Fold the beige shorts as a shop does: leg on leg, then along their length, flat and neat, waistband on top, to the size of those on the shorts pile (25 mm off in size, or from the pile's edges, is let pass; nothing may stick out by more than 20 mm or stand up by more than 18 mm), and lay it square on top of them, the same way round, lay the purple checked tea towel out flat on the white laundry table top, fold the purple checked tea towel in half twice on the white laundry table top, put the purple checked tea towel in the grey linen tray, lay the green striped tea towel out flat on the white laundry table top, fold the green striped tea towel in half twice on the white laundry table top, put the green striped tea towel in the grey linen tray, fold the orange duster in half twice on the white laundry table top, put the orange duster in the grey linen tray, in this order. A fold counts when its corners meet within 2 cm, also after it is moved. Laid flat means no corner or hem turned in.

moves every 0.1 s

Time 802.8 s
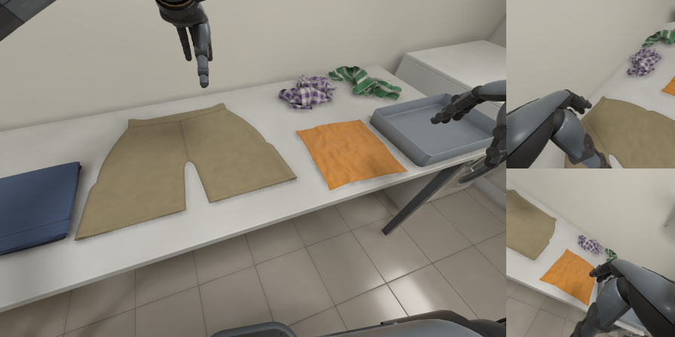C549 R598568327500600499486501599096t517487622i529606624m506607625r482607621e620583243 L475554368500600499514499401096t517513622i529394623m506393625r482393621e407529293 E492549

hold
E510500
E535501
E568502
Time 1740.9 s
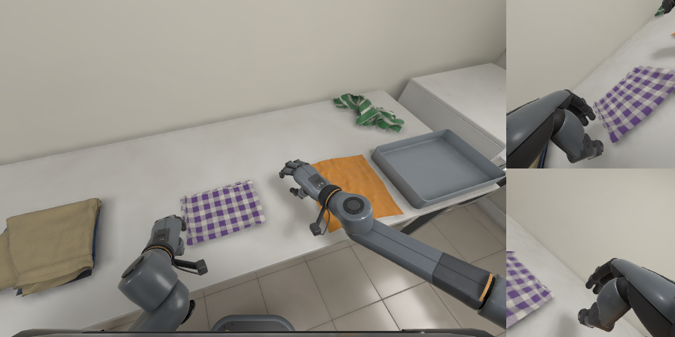C552 R528641347469582548456443569038t516520623i526574624m506575624r485574621e614595246 L451648307496598518521518404038t517480624i526426625m506426624r485426621e416606195 E500552

hold
hold
R501500502501501500500
R502499505
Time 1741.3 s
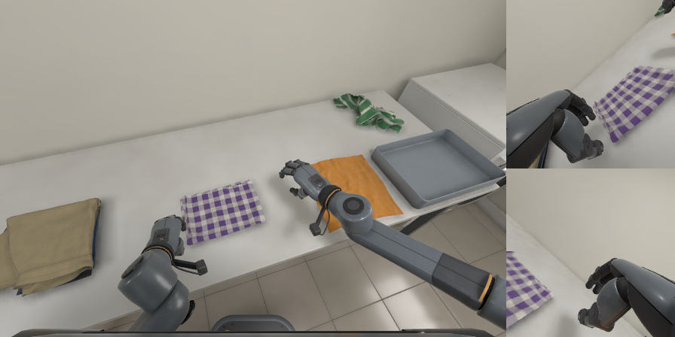C552 R528640348469582549456442569038t516520623i526574624m506575624r485574621e613595246 L451648307496598518521518404038t517480624i526426625m506426624r485426621e416606195 E500552

R505497510501502499500
R508495515501504499500e499500506
R510494520502506499500e495505503
R513494523502507499500e494507504
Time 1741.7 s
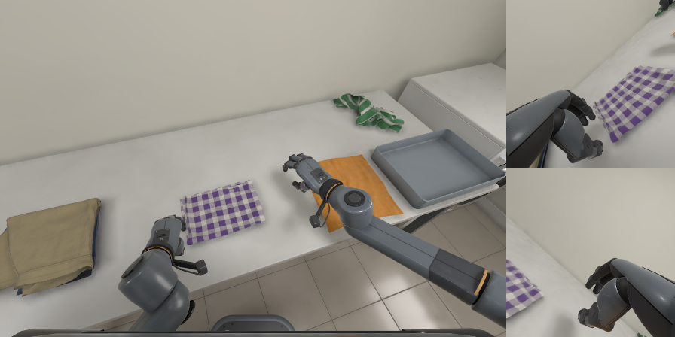C552 R530639352472581551459442570038t516520623i526574624m506575624r485574621e612596248 L451648307496598518521518404038t517480624i526426625m506426624r485426621e416606195 E500552

R516493527501507499500e493507506
R519494529500508499500e492508507
R522496531500509498500e491509508
R523499531499510498500e489510509
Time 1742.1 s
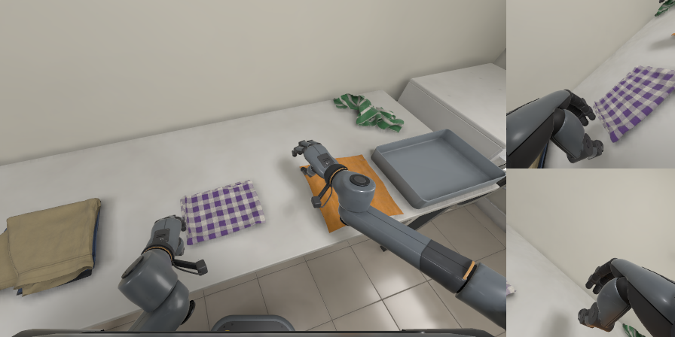C552 R540637367481581555467442575038t516520623i526574624m506575624r485574621e609599251 L451648307496598518521518404038t517480624i526426625m506426624r485426621e416606196 E500552

R524501530497510498500e488510510
R523505527495508497500e487509511
R522510524493507497500e486510511
R518513521491505498500e484510512
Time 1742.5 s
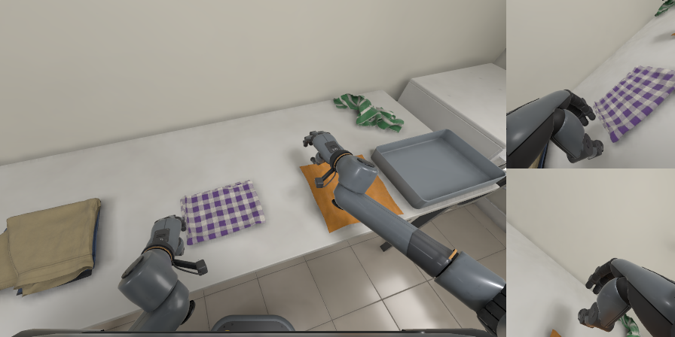C552 R550639379490586550475449582038t516520623i526574624m506575624r485574621e603603256 L451648307496598518521518404038t517480624i526426625m506426624r485426621e416606196 E500552

R513517517489503499500e483510513
R508519514489500499500e482509514
R504520511488496499500e481509514
R500518508489493498500e480508514
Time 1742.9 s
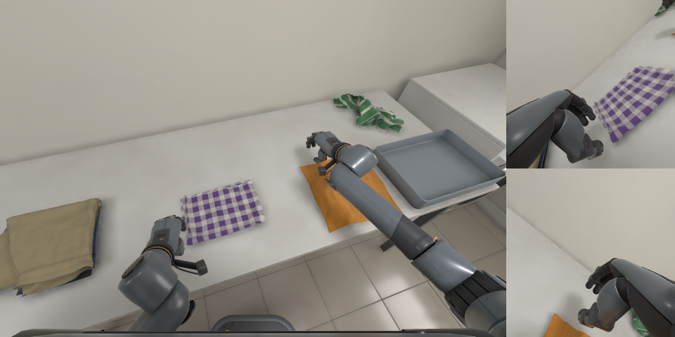C552 R555648385491593534474464590038t516520623i526574624m506575624r485574621e596607262 L451648307496598518521518404038t517480624i526426625m506426624r485426621e416606196 E500552

R496516505490490498500e479508513
R492514502492487498500e479507513
R487511500494485499500e480505513
R483508498496483501500e480504512
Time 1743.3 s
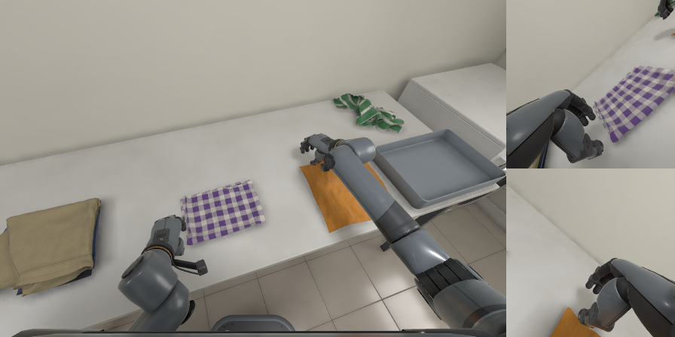C552 R551654385487597520457476587038t516520623i526574624m506575624r485574621e587610268 L451648307496598518521518404038t517480624i526426625m506426624r485426621e416606195 E500552

R478504497498481503500e481503512
R473501496501480505500e481503511
R471498496503480507500e482502510
R471495495505480508500e483501509
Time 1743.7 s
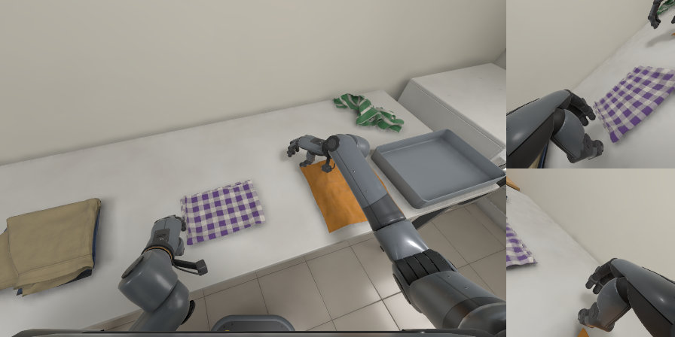C552 R539655384474595515435471570038t516520623i526574624m506575624r485574621e578611273 L451648307496598518521518404038t517480624i526426625m506426624r485426621e416606195 E500552

R471492495507482508500e485501508
R472490496509484508500e486500507
R474489496509486509500e487500506
R477488497508488509500e488499506
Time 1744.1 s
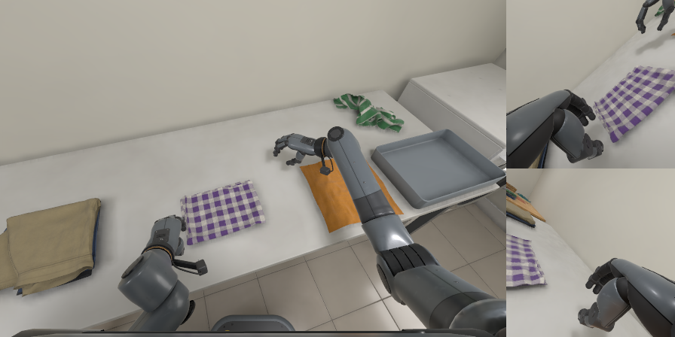C552 R526651382458589518425455548038t516520623i526574624m506575624r485574621e572612276 L451648307496598518521518404038t517480624i526426625m506426624r485426621e416606196 E500552

R481489497508490507500e490499505
R485490498507492506500e493499503
R488492498506495505500
R493494499504497504500
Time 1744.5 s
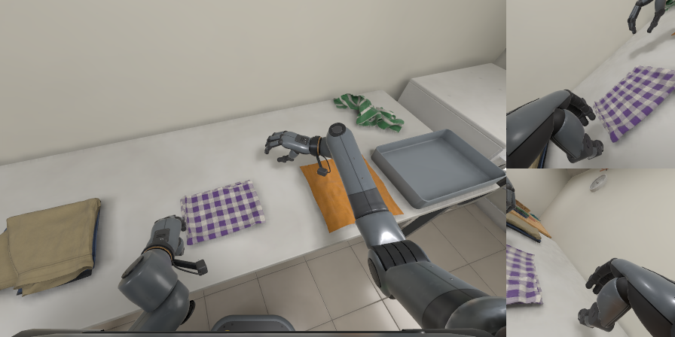C552 R518646381448582522425443533038t516520623i526574624m506575624r485574621e569612278 L451648307496598518521518404038t517480624i526426625m506426624r485426621e416606195 E500552

R497497499
R499499500
hold
hold
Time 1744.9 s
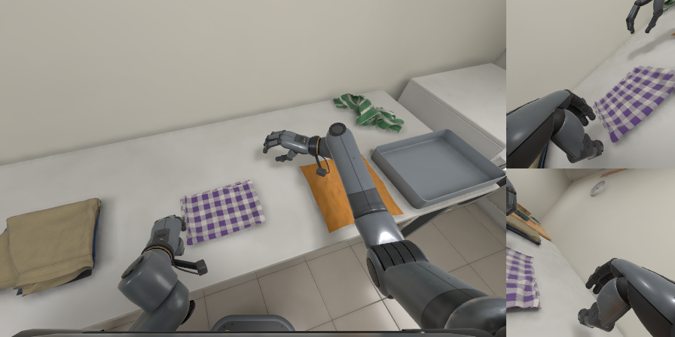C552 R517645381446581523425441531038t516520623i526574624m506575624r485574621e568612278 L451648307496598518521518404038t517480624i526426625m506426624r485426621e416606195 E500552

R500506501
R499512503
R498518504
R498523505500499500500
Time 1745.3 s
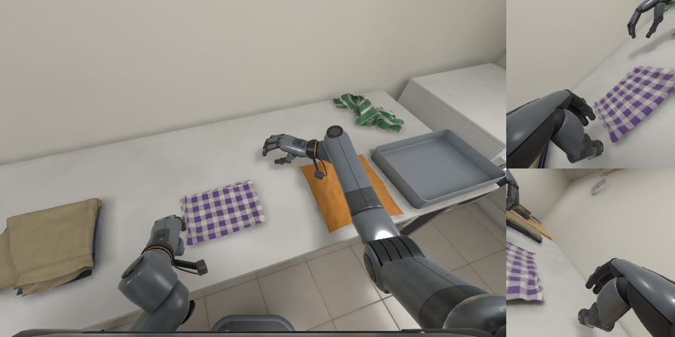C552 R517652382446581522425441531038t516520623i526574624m506575624r485574621e567611280 L451648307496598518521518404038t517480624i526426625m506426624r485426621e416606196 E500552

R498525507
R499524507e498487517
R499522506e499486516
R500519505e494486516
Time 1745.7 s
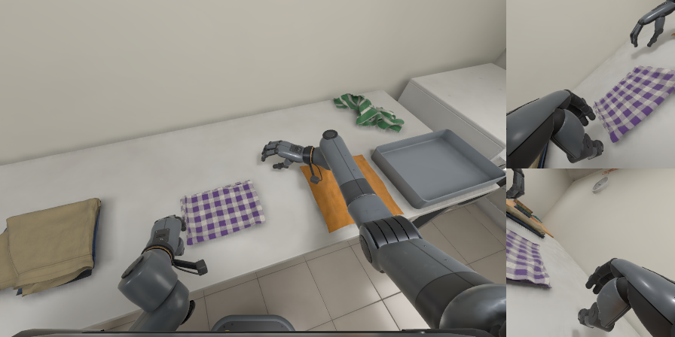C552 R516662385445581522425441531038t516520623i526574624m506575624r485574621e565605288 L451648307496598518521518404038t517480624i526426625m506426624r485426621e416606195 E500552

R499514503
R499510502
hold
R500501500
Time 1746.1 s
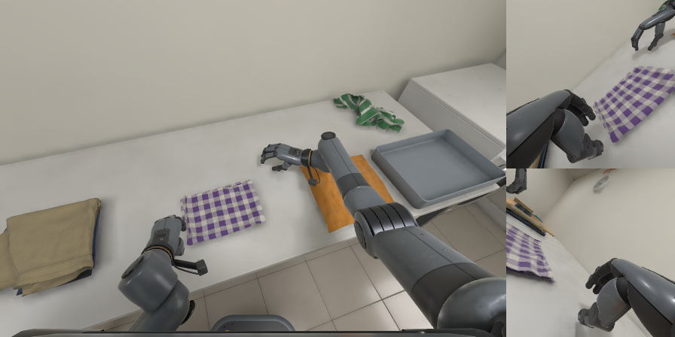C552 R516665385446581522425441530038t516520623i526574624m506575624r485574621e563601292 L451648307496598518521518404038t517480624i526426625m506426624r485426621e416606195 E500552

hold
hold
R501499497500502499500t500498500i500501500m500501500r500502500
R501496493499504499500t500496500i500503500m500503500r500504500
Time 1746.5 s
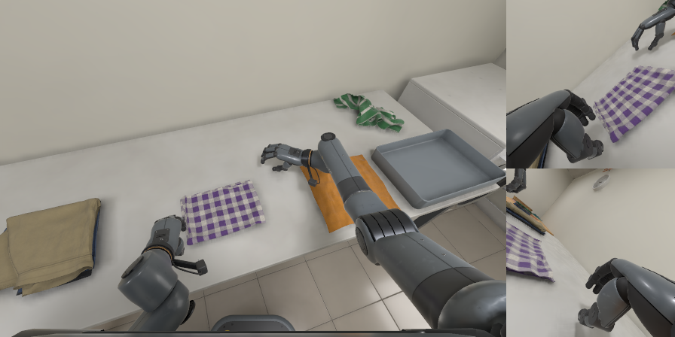C552 R516665384447582523425442532039t516519623i526575624m506575624r485575621e563603290 L451648307496598518521518404038t517480624i526426625m506426624r485426621e416606195 E500552

R500494487499506498500t500495500i500504500m500504500r500505500
R500491483499507497500t500497500i500502500m500502500r500502500
R500490481498508498500t500495500i500505500m500505500r500505500
R500490483498508498500t500498500i500502500m500502500r500502500
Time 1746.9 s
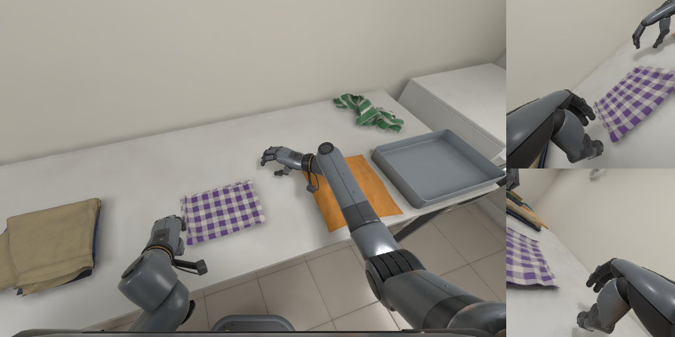C552 R516661378453584526427446542049t516514623i526579625m506580624r484580621e568614274 L451648308496598518521518404038t517480624i526426625m506426624r485426621e416606196 E500552

R499491483499508497500t500493500i501507500m500507500r499507500
R499491483499508497500t500498500i500502500m500502500r500502500
R500490483499508498500t500493500i501507500m500507500r499506500
R500490483498508498500t501498500i500502500m500501500r500501499
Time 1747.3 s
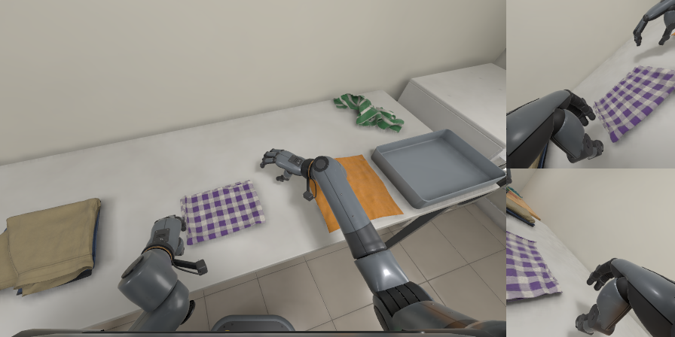C552 R517657370460587530431450552059t516509623i527585625m506585624r484585621e569620260 L451648307496598518521518404038t517480624i526426625m506426624r485426621e416606196 E500552

R500492485498507498500t501493500i501507500m500507500r499507500
R499493488499506498500t500498500i500501500m500501500r500502500
R499495490499505498500t500494500i500505500m500506500r499506500
R500497493499503499500
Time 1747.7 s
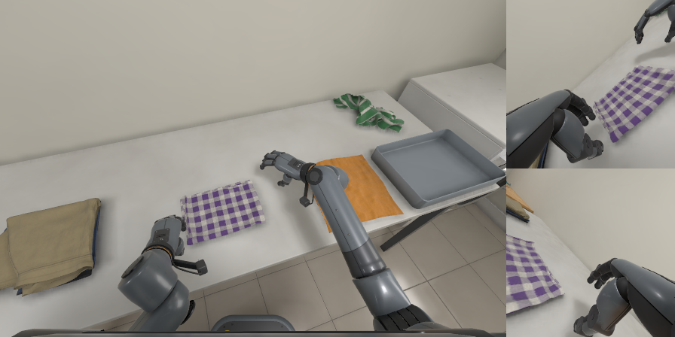C552 R517654365465588532434453559068t517504624i527589625m506589624r484589621e568622252 L451648307496598518521518404038t517480624i526426625m506426624r485426621e416606196 E500552

R501498497500502500500t500497500m500503500
hold
hold
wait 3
Rt505502501i500504500m500501500
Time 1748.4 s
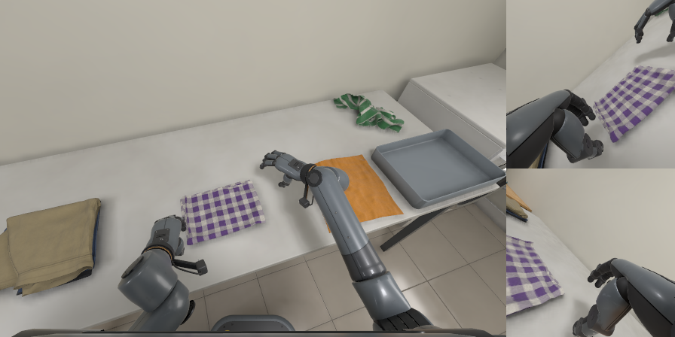C552 R517654365465588532435453560072t517502624i528591625m506591624r483592621e567623250 L451648307496598518521518404038t517480624i526426625m506426624r485426621e416606196 E500552

Rt530518500i502515497m500511501r500504500
Rt552544488i503528490m500530497r499515498
Rt552568470i505544476m500544489r496537489
Rt522578455i504538475m500547479r496544481
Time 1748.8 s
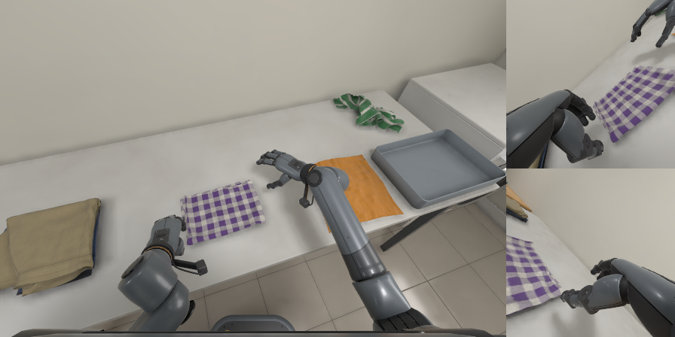C552 R517654365465588532435453560064t568539615i530619616m506619623r482608619e567623250 L451648307496598518521518404038t517480624i526426625m506426624r485426621e416606195 E500552

Rt491563460i503523482m500533480r496535480
Rt483536477i501508491m500514490r498517486
Rt488514492m500506494
Rt496504498m500503497r500503496
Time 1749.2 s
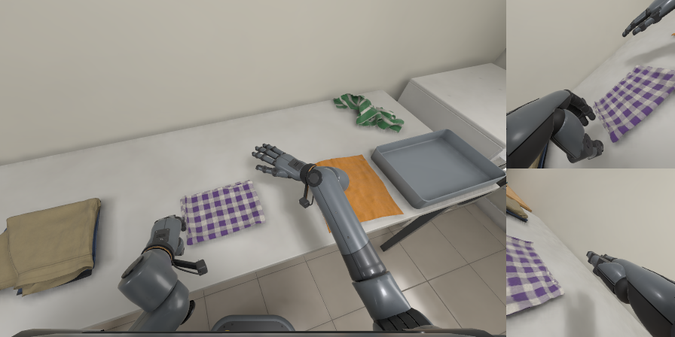C552 R517654365465588532435453560030t564599576i533642598m506650605r478642600e567623250 L451648307496598518521518404038t517480624i526426625m506426624r485426621e416606196 E500552

R498502495t495503498e505500497
R496504487500501499500e510500489
R495507478499503499500e505502478
R492511470499505500500t499501500e497503468
